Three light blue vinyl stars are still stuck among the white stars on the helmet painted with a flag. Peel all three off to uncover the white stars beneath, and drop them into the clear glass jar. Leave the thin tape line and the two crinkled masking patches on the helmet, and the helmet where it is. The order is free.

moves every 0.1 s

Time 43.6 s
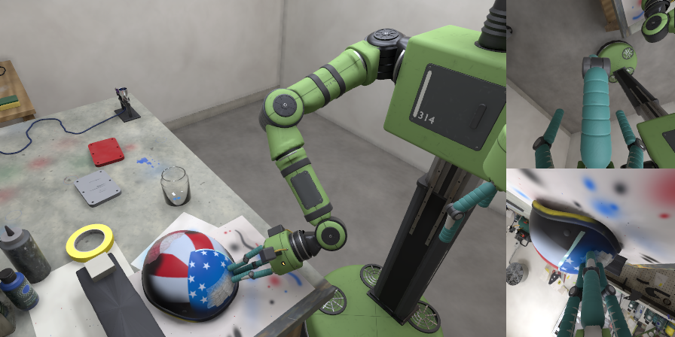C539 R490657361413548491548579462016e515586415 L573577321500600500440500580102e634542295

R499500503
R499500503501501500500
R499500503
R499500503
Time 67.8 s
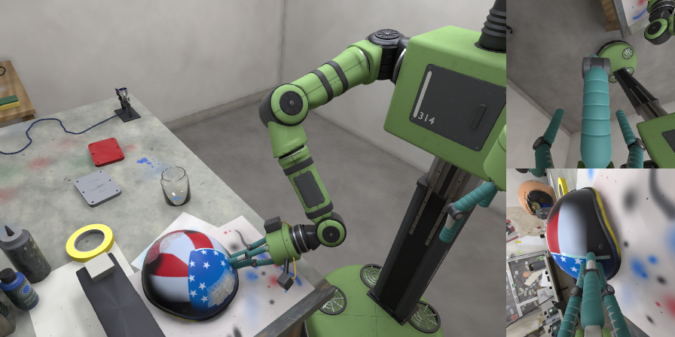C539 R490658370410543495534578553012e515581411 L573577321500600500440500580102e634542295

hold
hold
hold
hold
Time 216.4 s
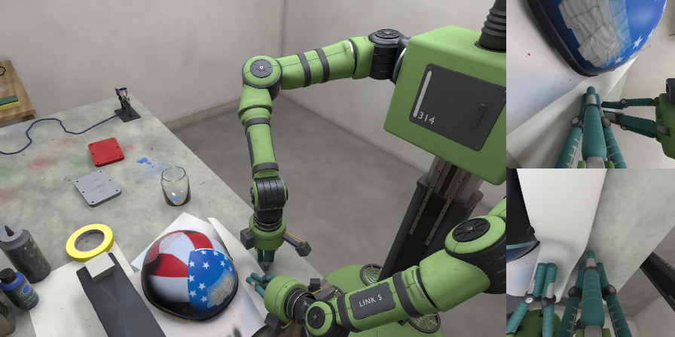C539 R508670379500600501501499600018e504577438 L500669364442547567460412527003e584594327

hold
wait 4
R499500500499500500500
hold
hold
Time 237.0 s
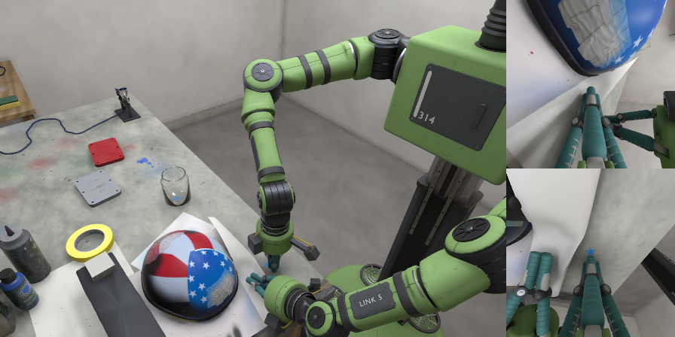C539 R513671375503600499501501600002e505578436 L500669364442547567460412527003e584594327

hold
R498501501
hold
hold
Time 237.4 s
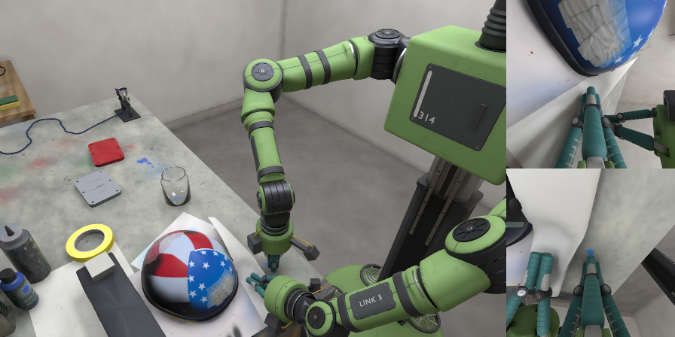C539 R513671375503600498501501600002e505578436 L500669364442547567460412527003e584594327

hold
hold
hold
R498502501
hold
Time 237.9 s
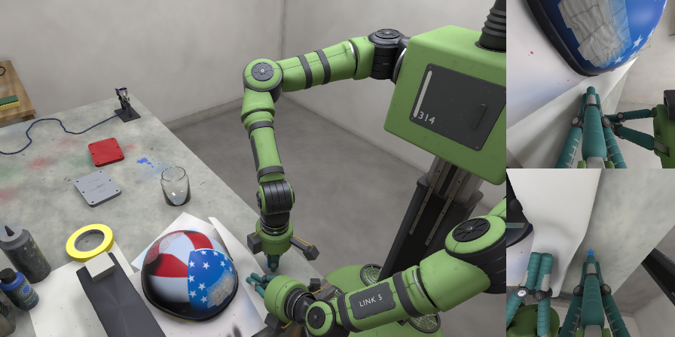C539 R512671376502600499501501600002e505578436 L500669364442547567460412527003e584594327

hold
R497501501
hold
hold
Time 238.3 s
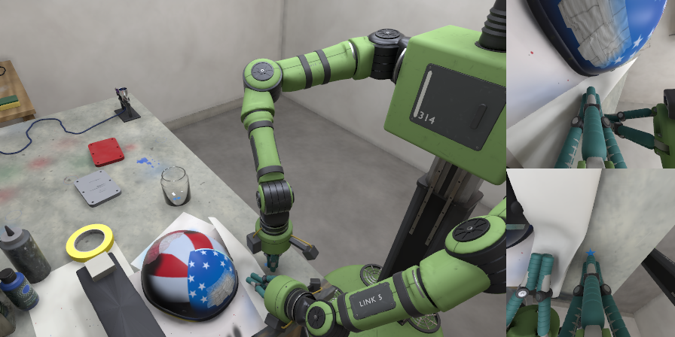C539 R512671376502600499501501600002e505578436 L500669364442547567460412527003e584594327

hold
R499502500
hold
hold
hold
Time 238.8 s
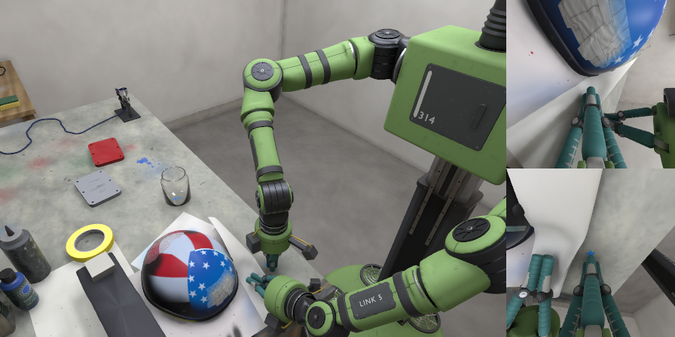C539 R512671376502600499501501600002e505578436 L500669364442547567460412527003e584594327

R499503500499500499500
R499504500498500498500
R499506500
R499508500e500501501
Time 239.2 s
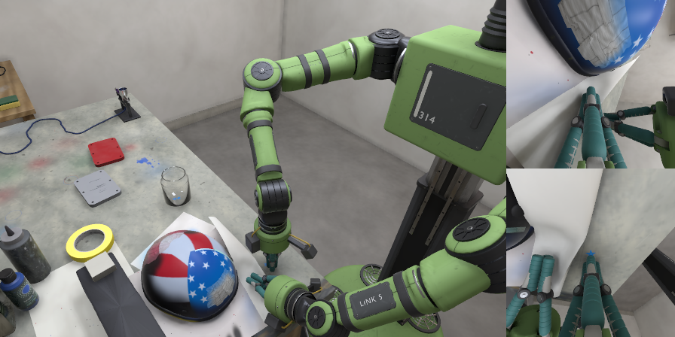C539 R512671376503600497501503600002e505578437 L500669364442547567460412527003e584594327

hold
hold
hold
hold
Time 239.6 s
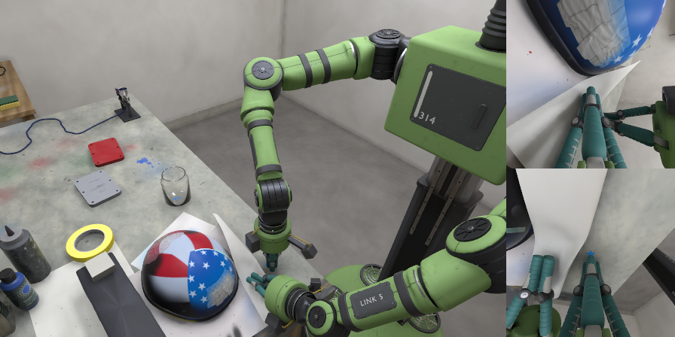C539 R512671376503600497501503600002e505578437 L500669364442547567460412527003e584594327

hold
hold
hold
hold
R499508501
R498508502
R498508503
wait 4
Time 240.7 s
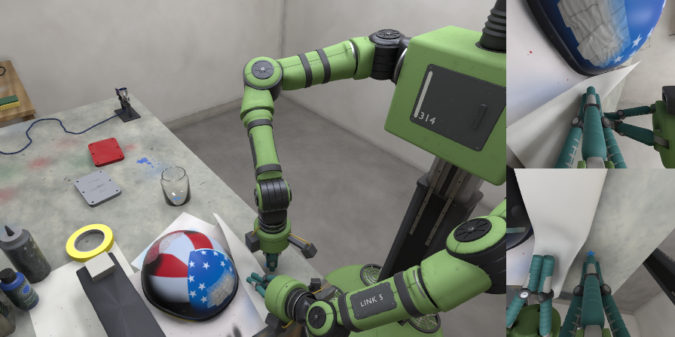C539 R512671376504600496501504600002e504578437 L500669364442547567460412527004e584594327

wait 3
R497508503
R497508504
hold
R497508504501500499500
hold
hold
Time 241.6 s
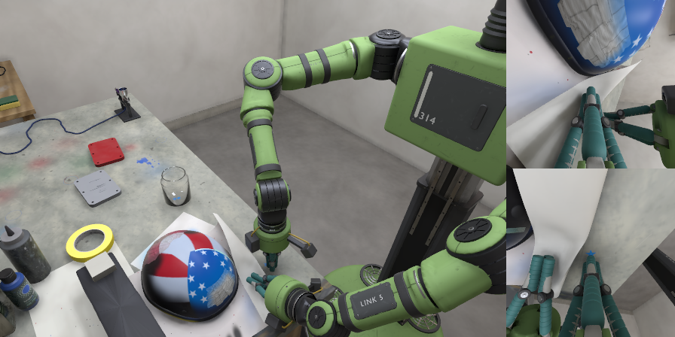C539 R512671376504600496501504600002e504578438 L500669364442547567460412527004e584594327

hold
hold
hold
hold
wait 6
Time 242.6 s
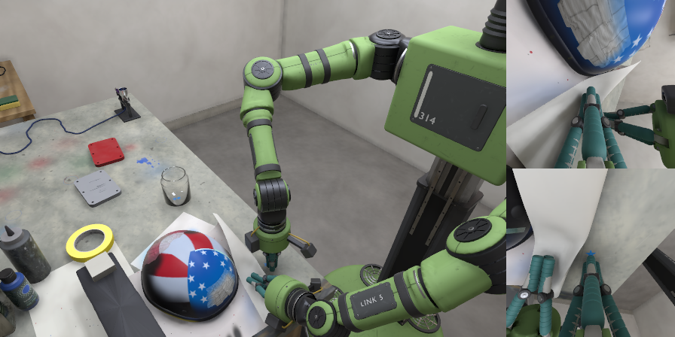C539 R512671376504600496501504600002e504578438 L500669364442547567460412527004e584594327

hold
hold
hold
R496508505
hold
R496508506
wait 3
R496508506
R495508507
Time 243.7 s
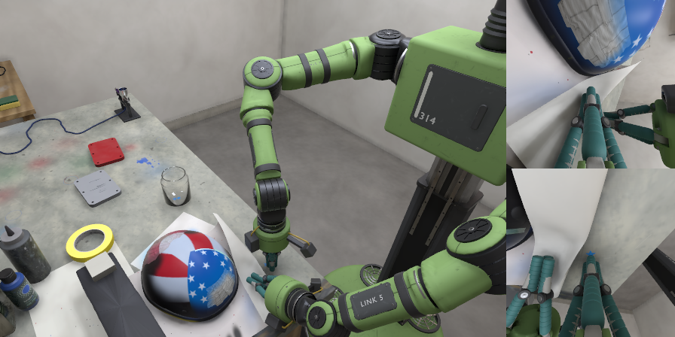C539 R512671376504600496501504600002e504578438 L500669364442547567460412527004e584594327

hold
hold
hold
hold
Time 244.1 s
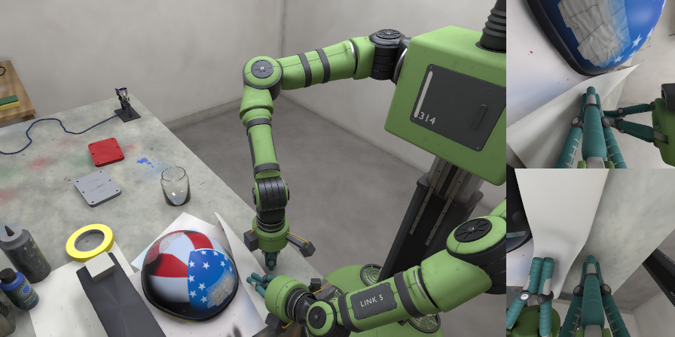C539 R511671377504600496501504600002e504578438 L500669364442547567460412527004e584594326

hold
hold
hold
hold
hold
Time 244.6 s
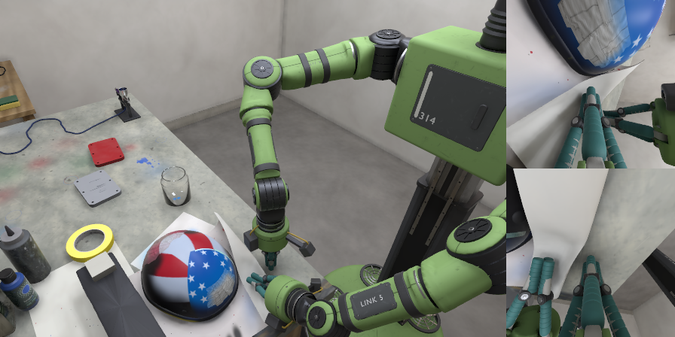C539 R511671377504600496501504600002e504578438 L500669364442547567460412527004e584594326

R498506503
R499504501
R500502501
R500499500
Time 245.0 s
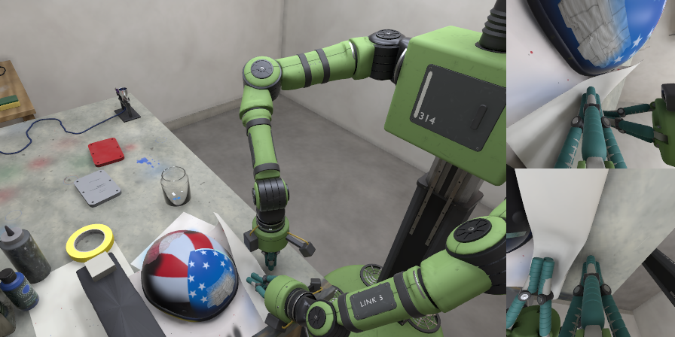C539 R511671377504600497501503600002e504578438 L500669364442547567460412527003e584594326

R500497500
R500495500
hold
R500496499
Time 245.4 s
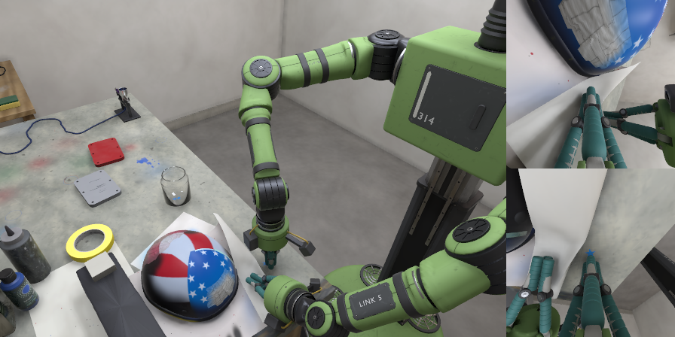C539 R511670377504600497501503600002e504577438 L500669364442547567460413527003e584594326

hold
hold
hold
hold
R496499502501500503516
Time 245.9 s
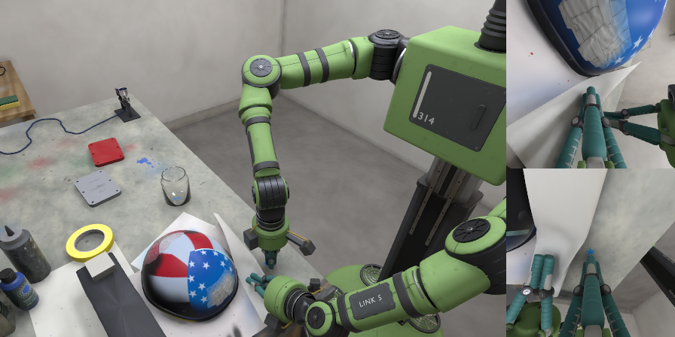C539 R511669377505600497501503600002e504577438 L500669364442547567460413527003e584594326

R492499504502500505500
R488500506
R488502507502500503500
R490504506
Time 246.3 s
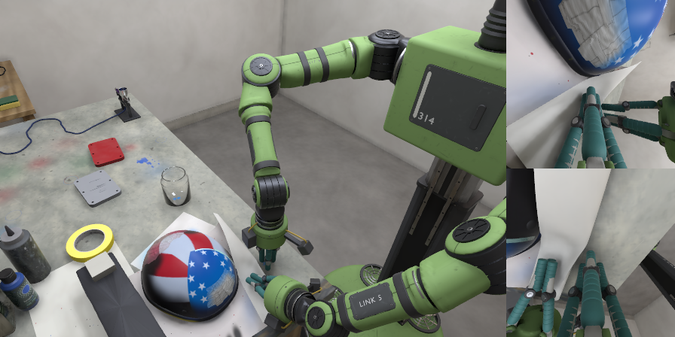C539 R508669378500600499501501600018e504576438 L500669364442547567460413527003e584594326

R494504504
R498504502
hold
hold
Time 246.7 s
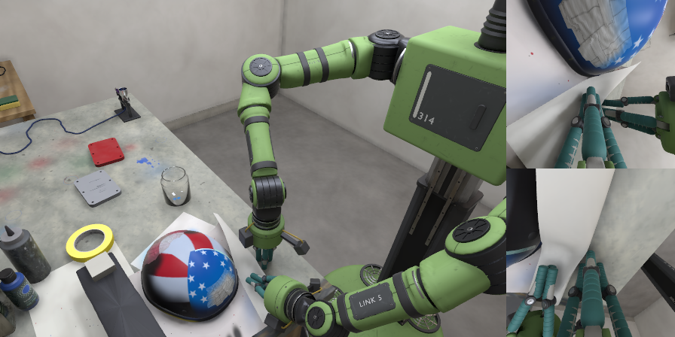C539 R507670379500600500501500600018e504576439 L500669364442547567460413527003e584594326

hold
hold
R500501500500498500500
R500502500500496500500
R500503500
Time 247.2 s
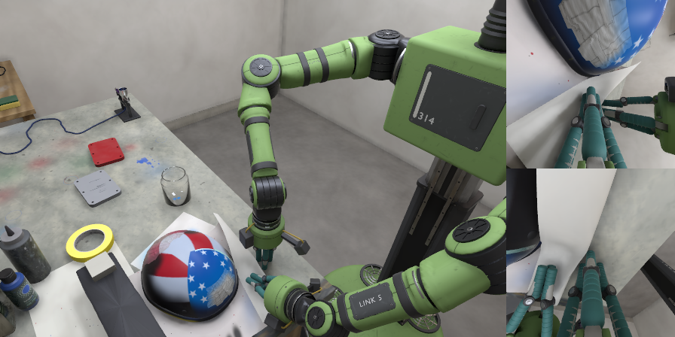C539 R507670379500600500499500600018e504576439 L500669364442547567460413527003e584594326

R500503500
hold
R499503500
hold
hold
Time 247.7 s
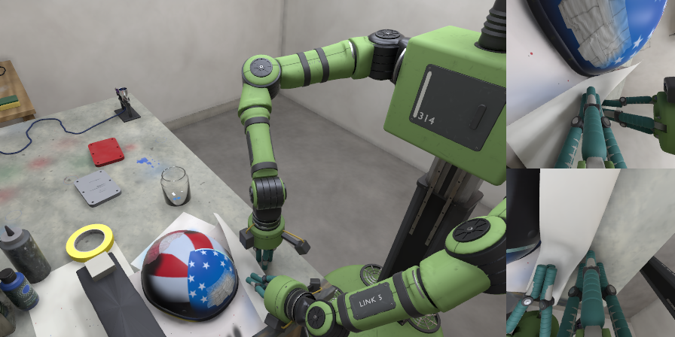C539 R507670379500600500497500600018e504577439 L500669364442547567460412527003e584594326

hold
hold
R499503500500500500495
hold
hold
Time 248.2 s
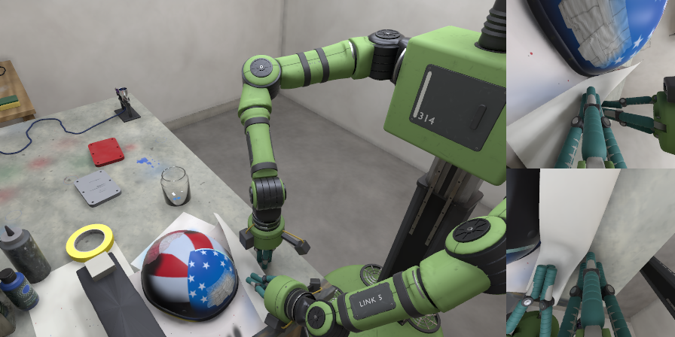C539 R507670379500600500497500600013e504577439 L500669364442547567460412527003e584594326

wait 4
R499502500
R499501500
hold
R499500500
hold
R499499500
hold
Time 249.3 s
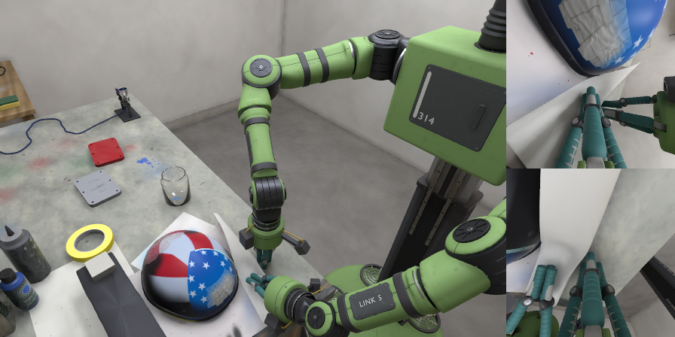C539 R507670379500600500497500600013e504577439 L500669364442547567460413527003e584594326

R500498500
R500498500
R500497500
hold
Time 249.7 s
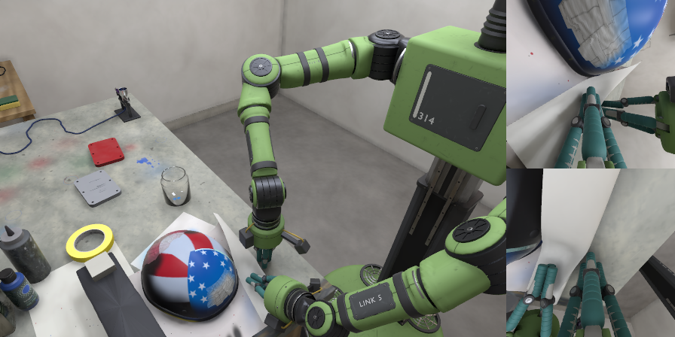C539 R507670379500600500497500600013e504576439 L500669364442547567460413527003e584594326

hold
hold
hold
R500500500500500500505
hold
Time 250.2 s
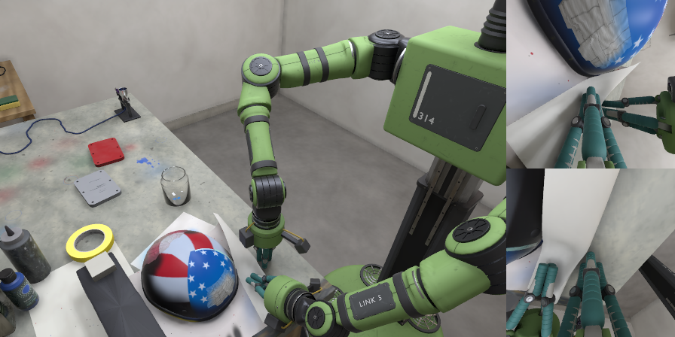C539 R507669379500600500497500600018e504576439 L500669364442547567460413527003e584594326

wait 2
R500502500
R499503500
R499505500
R500505500
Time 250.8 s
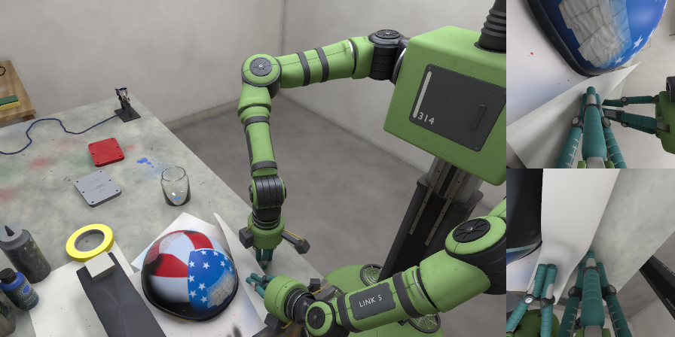C539 R507670379500600500497500600018e504576439 L500669364442547567460413527003e584594326

R500504500
hold
hold
R500503499500500500494
hold
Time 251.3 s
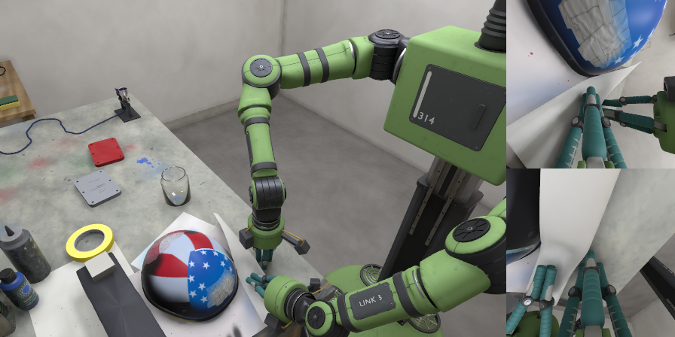C539 R507670379500600500497500600014e504577439 L500669364442547567460413527003e584594326

hold
R499502499
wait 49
R499501499
hold
R499500499
hold
R499499500
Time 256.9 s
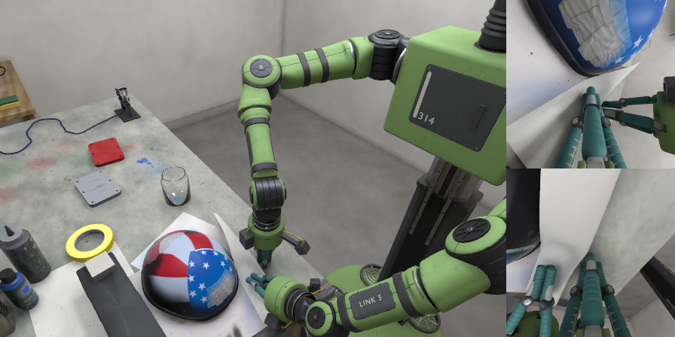C539 R507670379500600500497500600012e504577439 L500669364442547567460413527003e584594326

hold
R499498500
R500497500
R500496500
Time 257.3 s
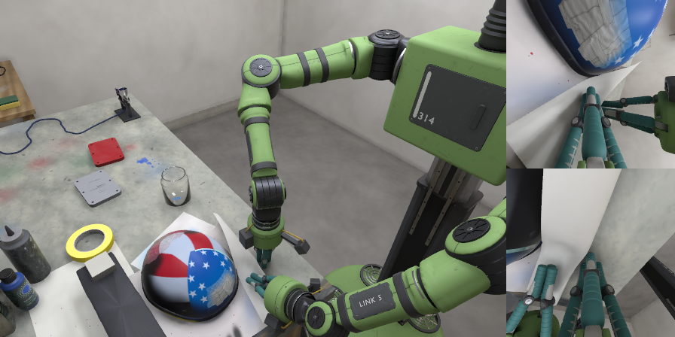C539 R507670379500600500497500600012e504576439 L500669364442547567460413527003e584594326

hold
hold
hold
hold
hold
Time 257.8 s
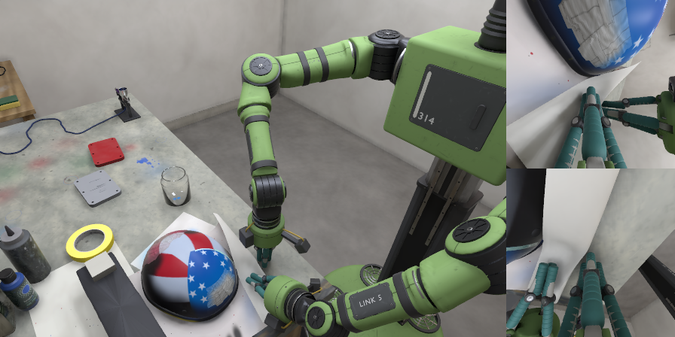C539 R507669379500600500497500600012e504576439 L500669364442547567460413527003e584594326

R500501500500497500506
R500501500500494500500
R500503500500493500500
R500505500
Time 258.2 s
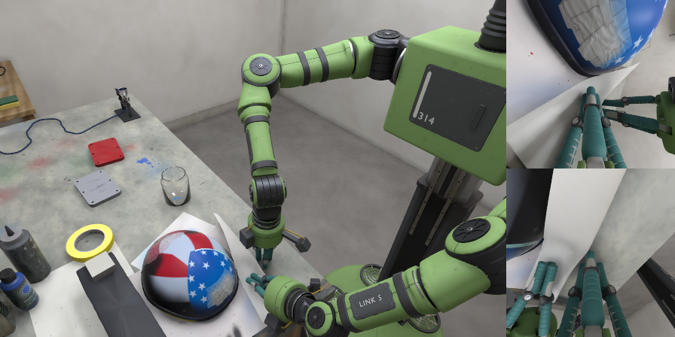C539 R507669379500600500493500600018e504576439 L500669364442547567460413527003e584594326

R499506500
R499507500
R499508500
R499509500
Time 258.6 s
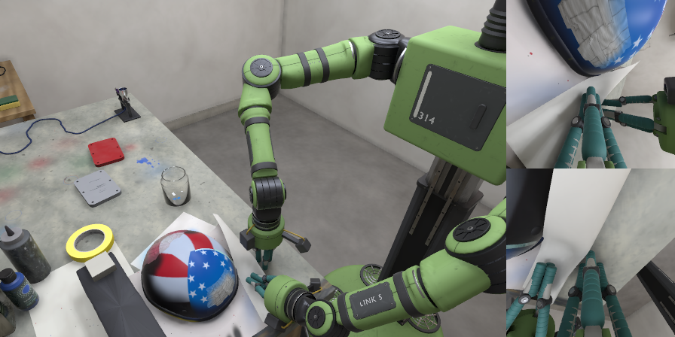C539 R507670379500600500491500600018e504577439 L500669364442547567460413527004e584594326

hold
hold
hold
R499510500500500500491
R499510500500500500491
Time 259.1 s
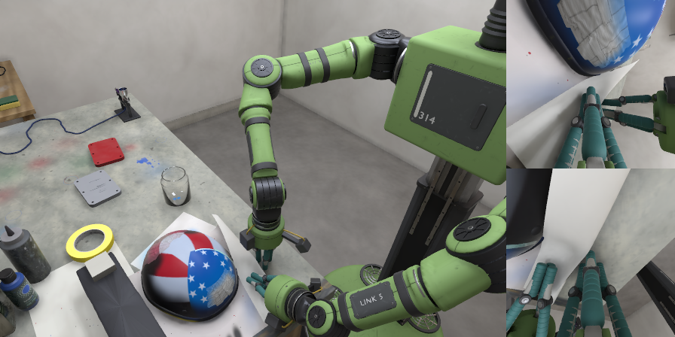C539 R507670379500600500491500600018e504577438 L500669364442547567460412527003e584594327

R499510500500500500491
hold
hold
hold
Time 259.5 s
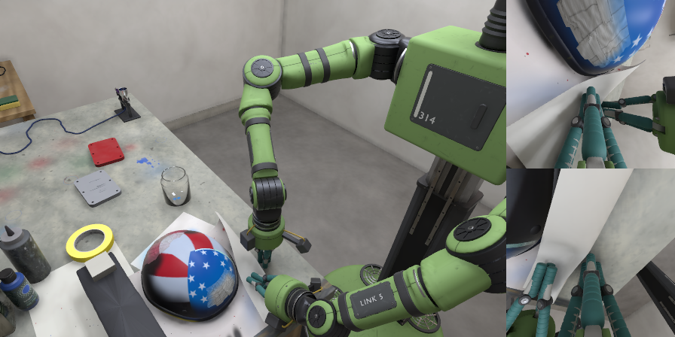C539 R507671379500600500490500600008e504577438 L500669364442547567460412527004e584594327

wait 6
R499507500
R499505500
R499504500
R499502500
